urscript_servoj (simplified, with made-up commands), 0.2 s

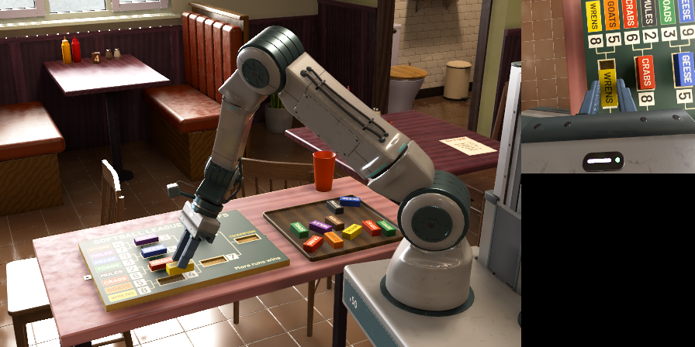R joints 34 46 -25 109 81 44 50, 458 -369 61, 49 9 -87, 18 -98 0, 24. Torso joints 435. Base. Camera 594 856 748, -24 -90 -37, -97 26 -1
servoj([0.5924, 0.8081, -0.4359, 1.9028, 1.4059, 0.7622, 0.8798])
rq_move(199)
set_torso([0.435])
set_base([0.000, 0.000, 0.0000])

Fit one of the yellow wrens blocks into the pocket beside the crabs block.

servoj([0.5759, 0.8288, -0.4218, 1.8758, 1.4176, 0.7464, 0.9008])
rq_move(254)
